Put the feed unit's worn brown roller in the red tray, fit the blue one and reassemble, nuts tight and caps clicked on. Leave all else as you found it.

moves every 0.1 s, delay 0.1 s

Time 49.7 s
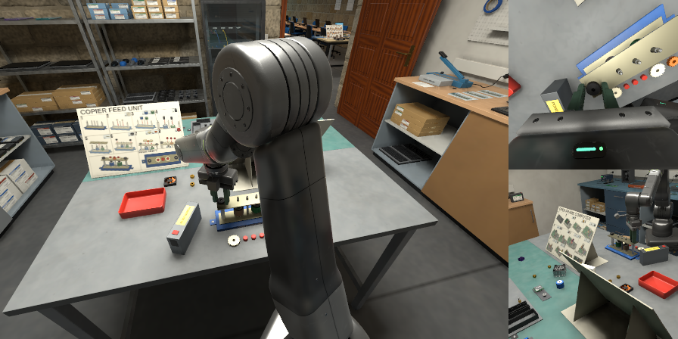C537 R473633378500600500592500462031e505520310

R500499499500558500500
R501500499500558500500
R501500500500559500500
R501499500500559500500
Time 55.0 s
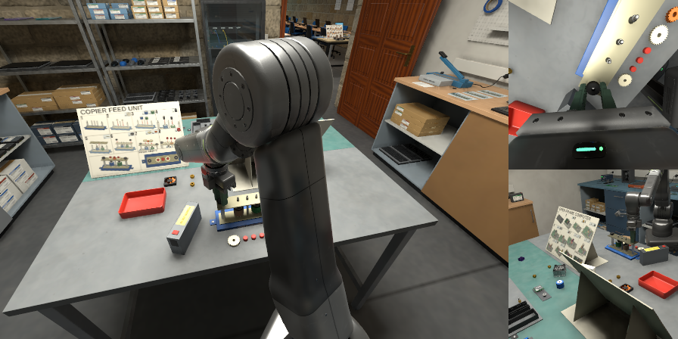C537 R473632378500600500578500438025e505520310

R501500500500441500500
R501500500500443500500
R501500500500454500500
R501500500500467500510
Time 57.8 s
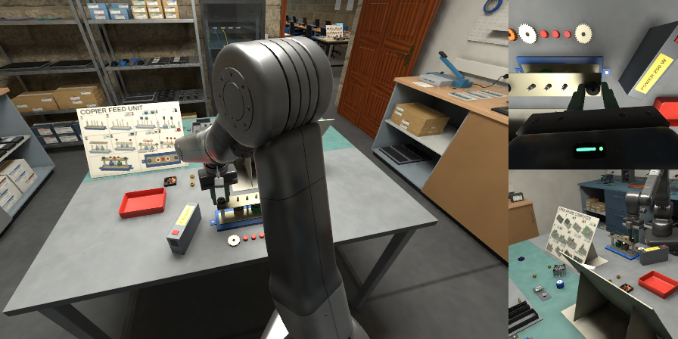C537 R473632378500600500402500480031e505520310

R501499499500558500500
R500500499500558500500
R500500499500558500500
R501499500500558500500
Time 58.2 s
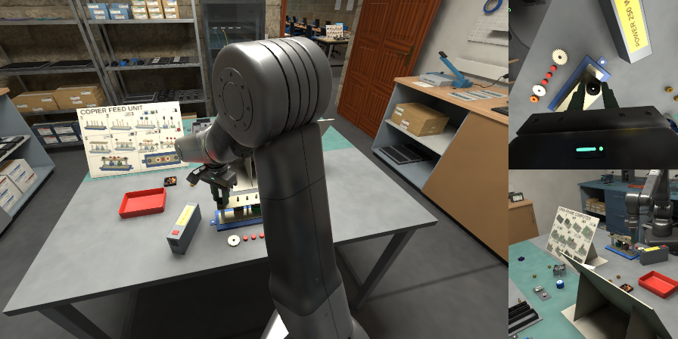C537 R473632378500600500423500563031e505520310

R501499500501558500500
R501499499501559500500
R501500499500559500500
R501500500500556500500
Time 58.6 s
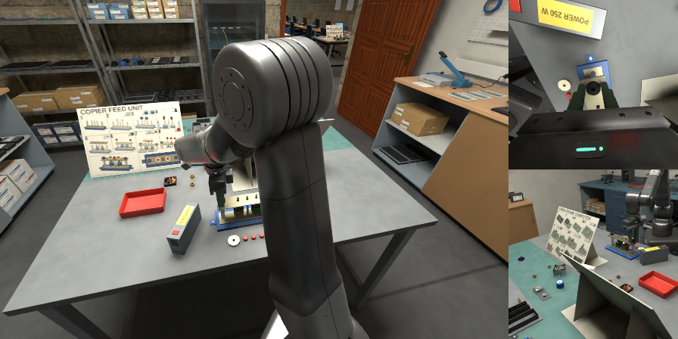C537 R473632378500600500500500600031e505520310

R500500500500546500500
R500499499501533500469
R501499499501519500500
R501499499500509501500
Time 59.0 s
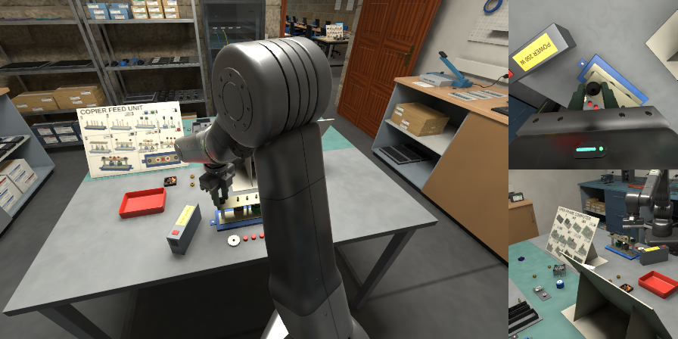C537 R473632378501600500558500581031e505520310

hold
hold
R501500499500500500500
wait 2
R501500499500488500500
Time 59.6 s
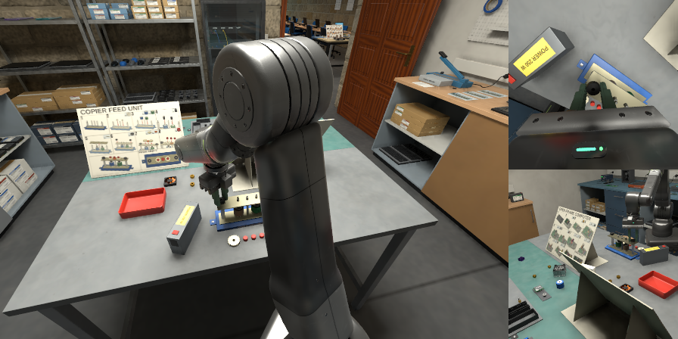C537 R473632378500600500562500578025e505520309

R501500499500474500500
R501500499500460500500
R501500499500449500500
R501500499500444500500
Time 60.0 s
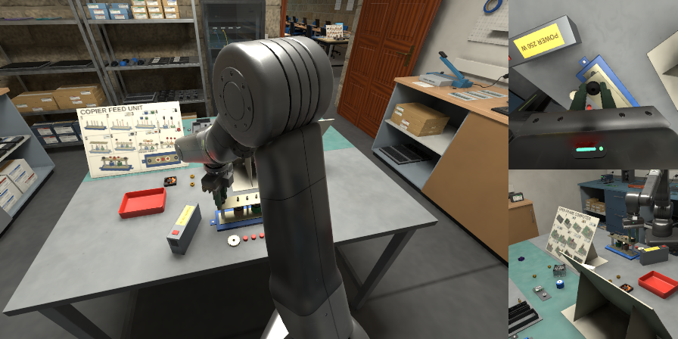C537 R473632378500600500530500595025e505520309

R501500499500443500500
R501500499500443500500
R501500499500443500500
R501500499500443500500
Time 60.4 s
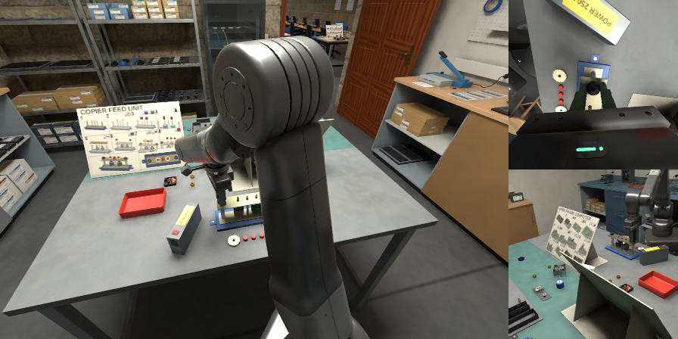C537 R473632378500600500448500585025e505520309

R501500499500443500500
R501500499500444500500
R501500499500444500500
R501500499500443500500
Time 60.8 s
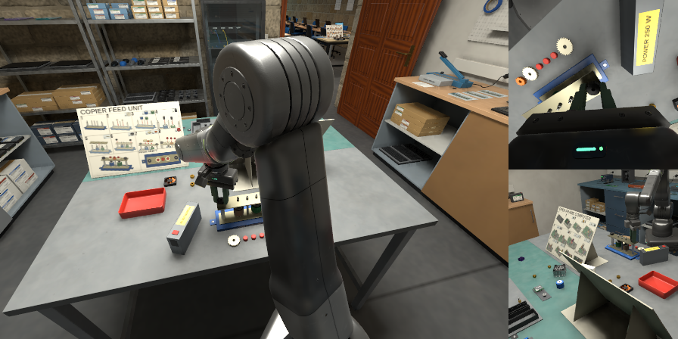C537 R473632378500600500401500516025e505520309

R501500499500443500500
R501500499500443500500
R501499499500443500500
R501499499500443500500
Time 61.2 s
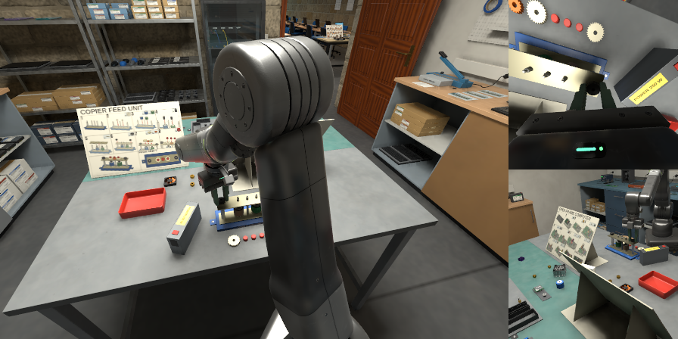C537 R473632378500600500424500435025e505520309

R500499500500445500500
R500498500500455500500
R501497500500468500500
R501498499501483500500
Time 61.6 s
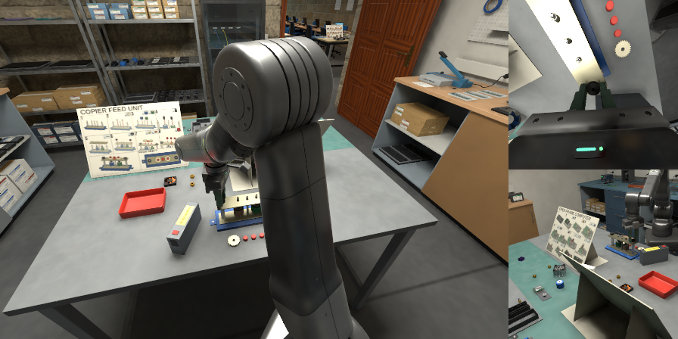C537 R473632378500600499493499400025e505520310

hold
R500499499500499500500
hold
R501500500
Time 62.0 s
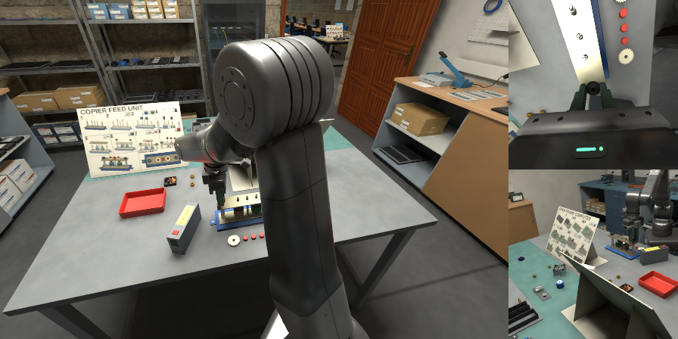C537 R473631378500600500508500400025e505520309

hold
hold
R501494499
R501489497
R501485486500499500500
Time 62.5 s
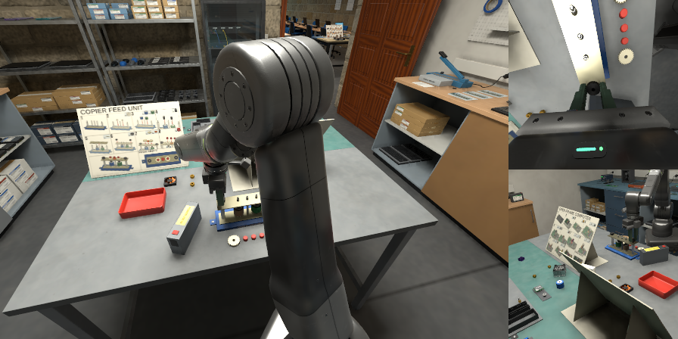C537 R473631378500600500508500400025e505519309

R500484472500497500500
R500492458500495500500
R500505452500494500500
R501525459500494500500
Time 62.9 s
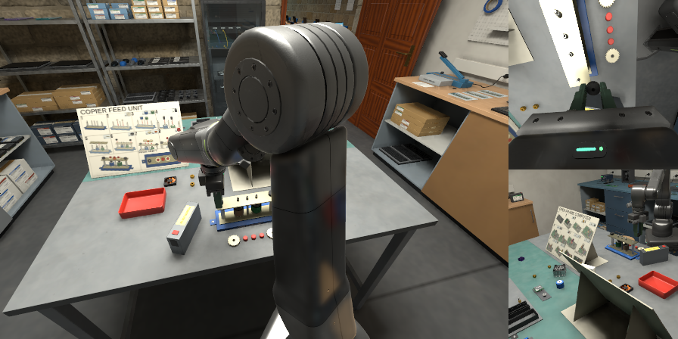C537 R473626367500600500512500401025e510516299

R501541472499494500500
R500548486499496501500
R501548495500497501500
R502540498
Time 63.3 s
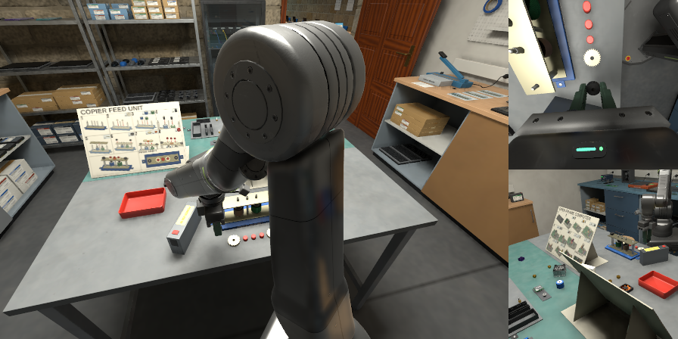C537 R472641354500600500520500402025e506516299

R501529499
R501516499
R501507499500500500513
R501502500
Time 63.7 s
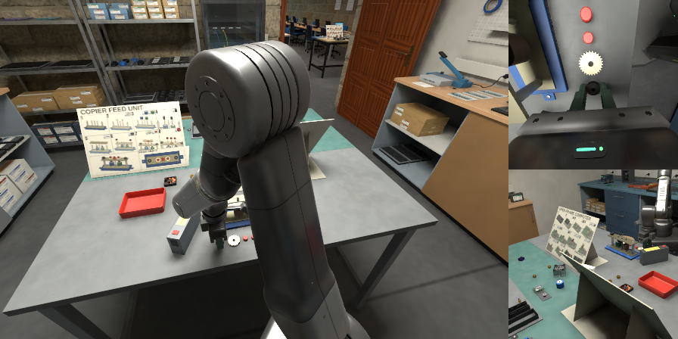C537 R473655353500600500522500402025e499521306

hold
hold
hold
hold
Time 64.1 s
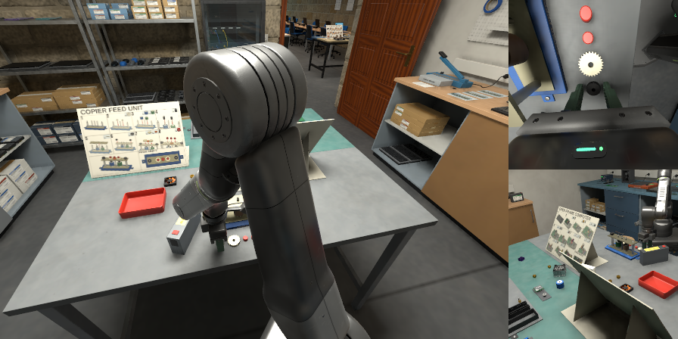C537 R473656354500600500522500402038e498521307

R501486500500504500500
R501472500500511500500
R503460501500526500500
R505454503500542500500
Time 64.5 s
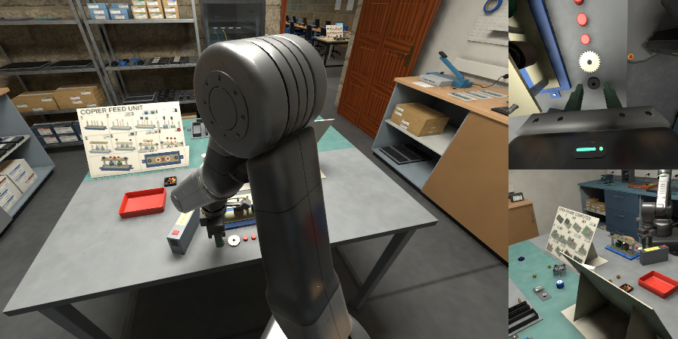C537 R473648354500600500509500400038e502519303

R509454507500551500500
R514460510500554500500
R520469515500554500500
R525477519500554500500
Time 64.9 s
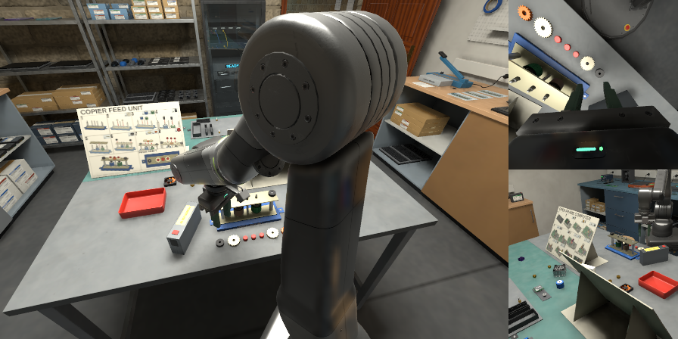C537 R477629358500600500437500422038e513514294

R528487522499554500500
R530495522499554500500
R530499523500554499500
R531500524501554499500
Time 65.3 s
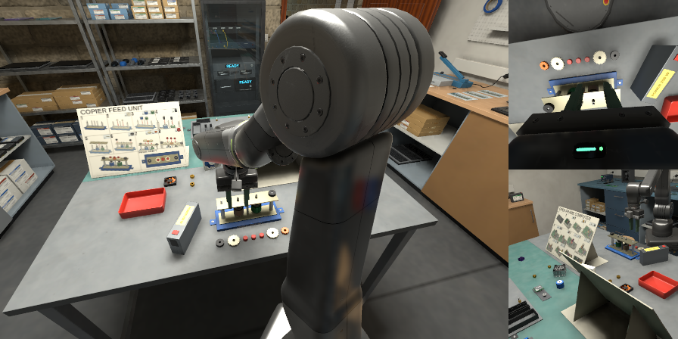C537 R490624367499600499400499493038e517514295

R532500525501554500500
R533500525500554500500
R535500526500554500500
R536502527500551499500
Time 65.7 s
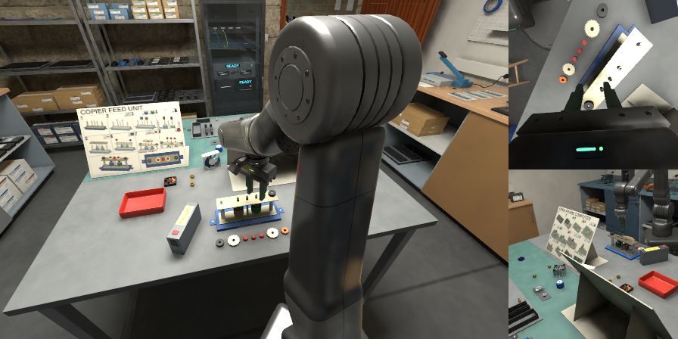C537 R504624378499600500428500569038e519515301

R531507523500542499500
R523513517501531500500
R512517509501517500500
R504518502
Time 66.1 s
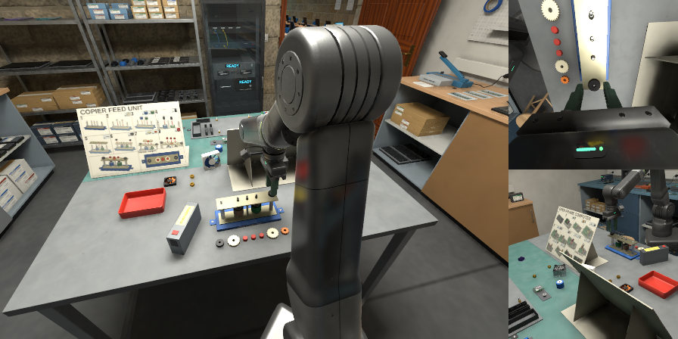C537 R515628387499600500477500597038e521517310

R501512499
R500506499500500500462
hold
hold
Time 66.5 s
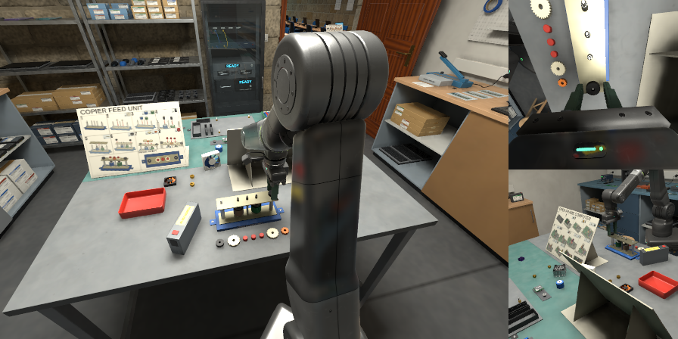C537 R516633388500600499479500598038e520519314

hold
hold
hold
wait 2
R501499499501488500500
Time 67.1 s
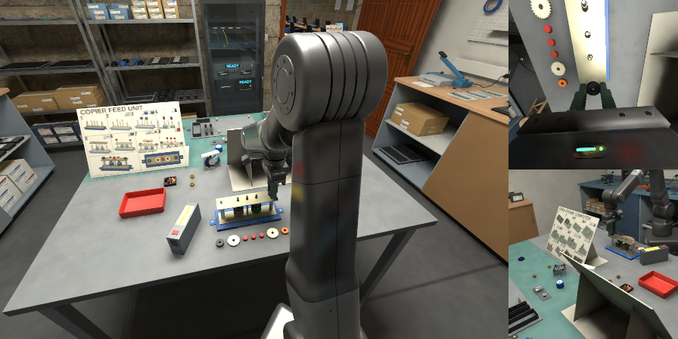C537 R516633388500600499479501598025e520519314

R501499499501475500500
R501499499501462500500
R501499499501451500500
R501499499501447500500
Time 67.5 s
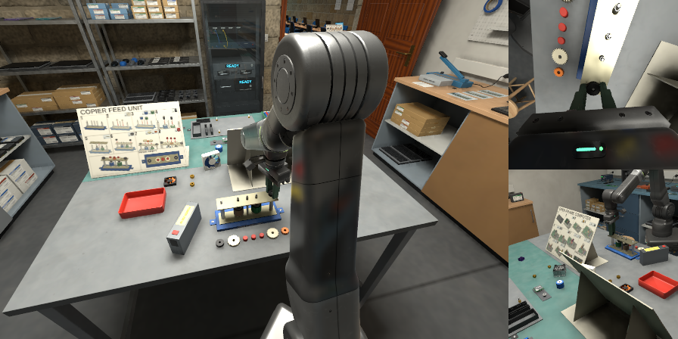C537 R516633388500600499439500579025e520519314

R501499499501446500500
R501499499500446501500
R501499499500446501500
R500499499500446500500
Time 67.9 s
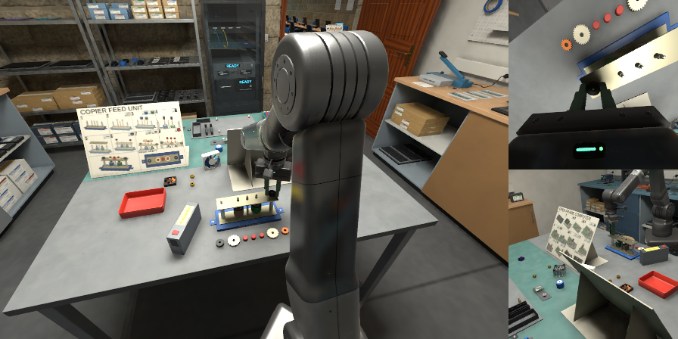C537 R516633388500600500400500509025e520519314

R500499499500446500500
R501499499500446501500
R501499499500446501500
R501499499500446500500
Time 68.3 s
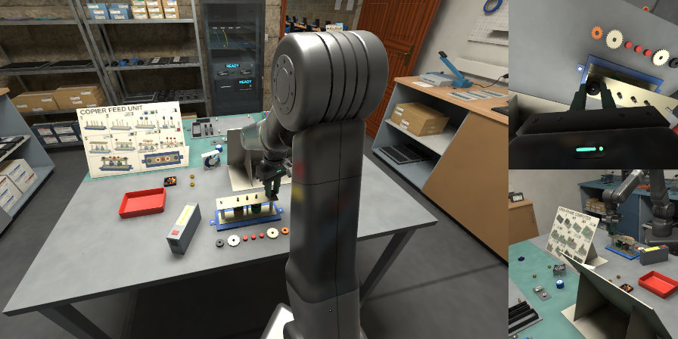C537 R516633388500600500426500433025e520519314

R501499499500446500500
R501499499500446500500
R501499499500446500500
R501499499500446500500
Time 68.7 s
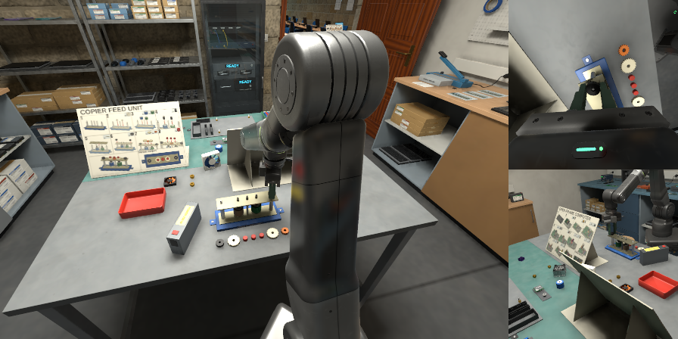C537 R516633388500600500498500400025e520519314

R501499499500446500500
R501499499500446500500
R501499499500446500500
R501499499500445500500
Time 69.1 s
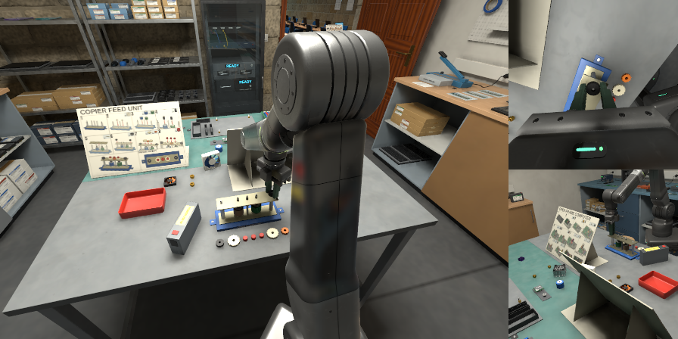C537 R516633388500600500572500431025e520519314

R501499499500447500500
R501499499500457500500
R501499499500470500510
R501499499500484500506
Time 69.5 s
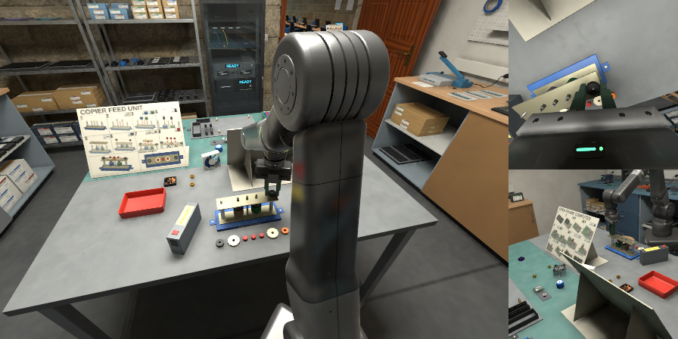C537 R516633388500600500600500494025e520519314

hold
hold
R500499499500502500500
R500499499500512500500
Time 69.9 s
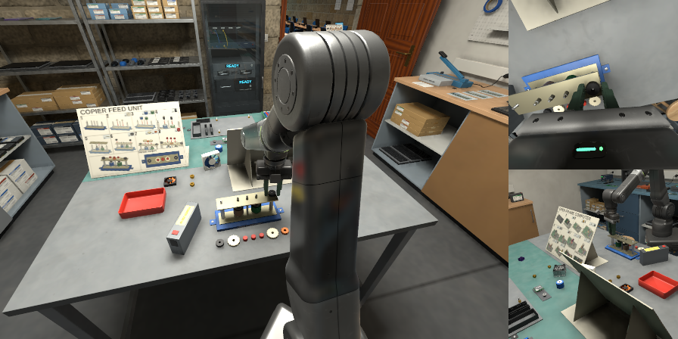C537 R516633388500600500600500503031e520519314

R500500499500525500500
R501500499500541500500
R501499499500552500500
R501499499500557500500
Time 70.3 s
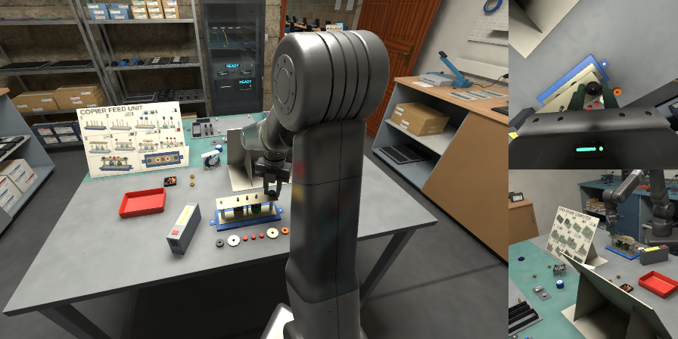C537 R516633388500600500590500457031e520519314

R500499499500558500500
R500500499500558500500
R500500500500559500500
R501499499500559500500
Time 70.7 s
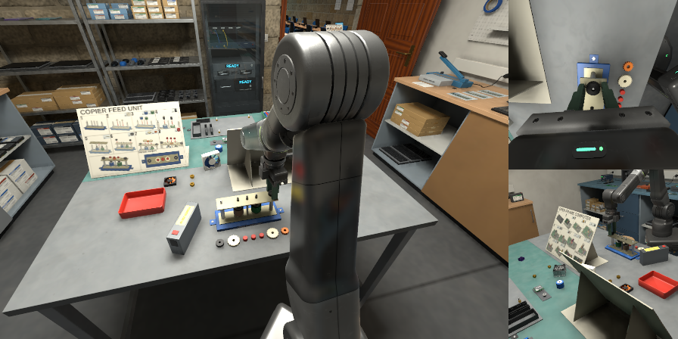C537 R516633388500600500524500403031e520519314

R501499499500558500500
R501499499500558500500
R500500499500558500500
R500500499500558500500
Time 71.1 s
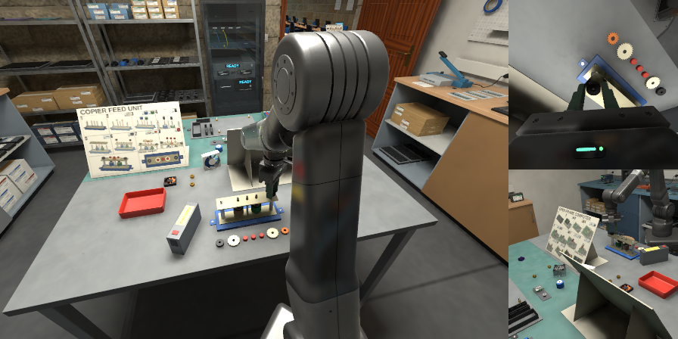C537 R516633388500600500440500420031e520519314

R500499499500558500500
R501499499500558500500
R501499499500558500500
R501500499500559500500
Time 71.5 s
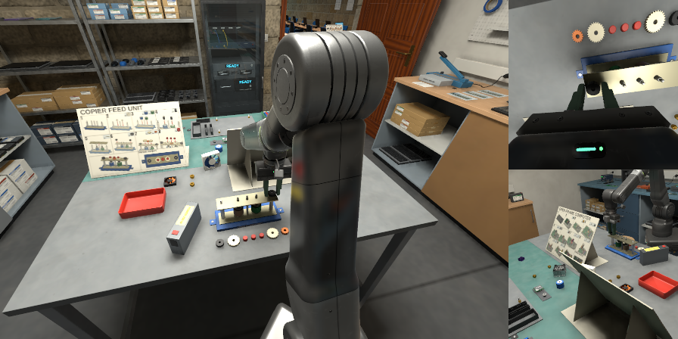C537 R516633388500600500400500496031e520519314

R500499499500559500500
R500499499501558500500
R501499499501558500500
R501500499500558500500
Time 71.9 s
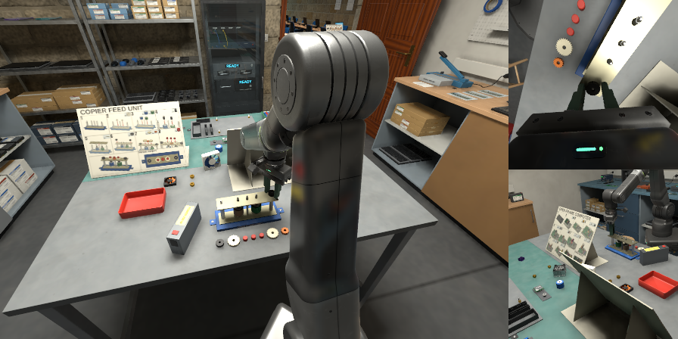C537 R516633388500600500434500575031e520519314

R501500500500558501500
R500499499500558500500
R500499499500558500500
R500499499501558500500
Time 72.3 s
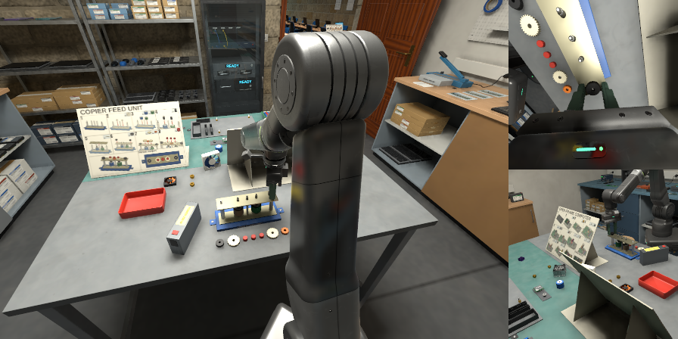C537 R516633388500600500516500599031e520519314

R501499499501557500500
R501499499500546500500
R501500499500533500469
R500500499500520500500
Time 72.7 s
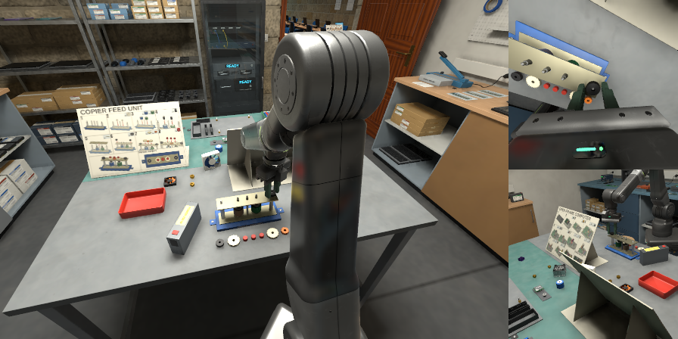C537 R516633388500600500579500561031e520519314

R500499499500509500500
hold
hold
R501500499500500500500
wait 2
R501500499500488500500
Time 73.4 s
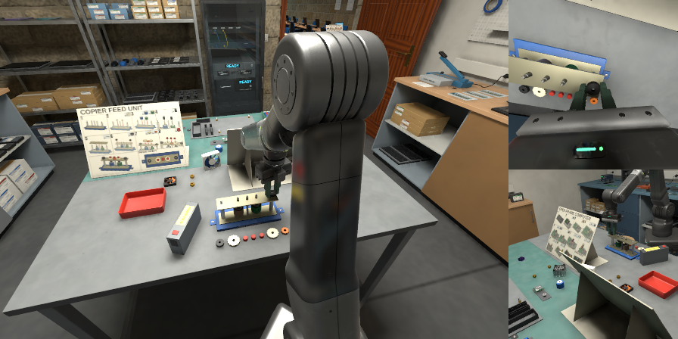C537 R516633388500600500587500550025e520519314

R501500499500473500500
R501500499500458500500
R501499499500448500500
R501499499500443500500
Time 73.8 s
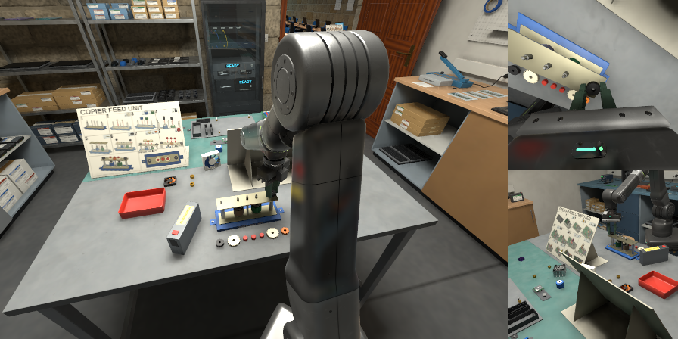C537 R516633388500600500562500578025e520519314

R501499499500441500500
R501499499500441500500
R501499499500441500500
R501499499500442500500
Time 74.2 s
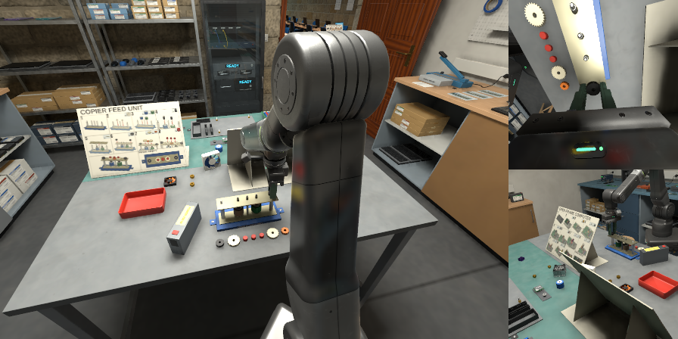C537 R516633388500600500479500598025e520519314

R501499500500442500500
R501499500500441500500
R501499500500441500500
R501499500500441500500
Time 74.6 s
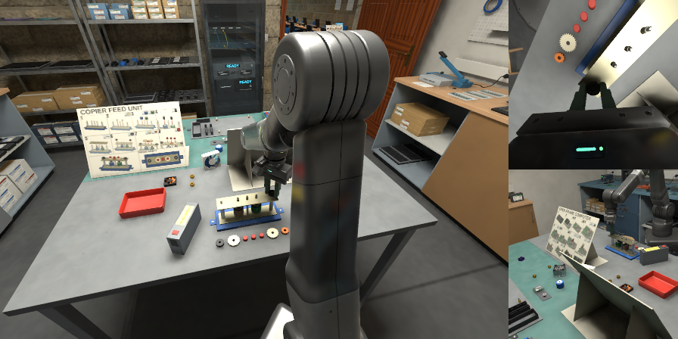C537 R516633388500600500411500546025e520519314

R501499500500441500500
R501499500500442500500
R501499500500442500500
R501499500500441500500
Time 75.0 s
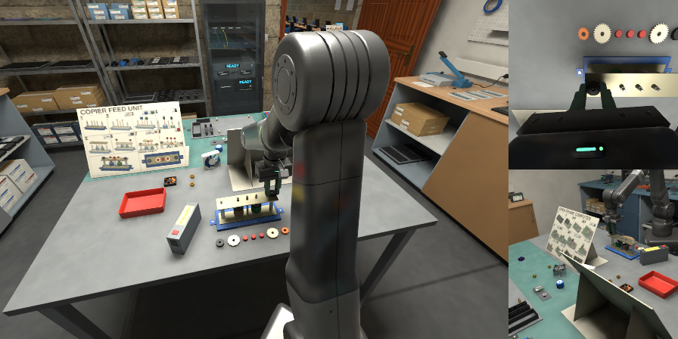C537 R516633388500600500409500460025e520518314

R500499500500441500500
R500499500500441500500
R500499499500441500500
R500499499500442500500
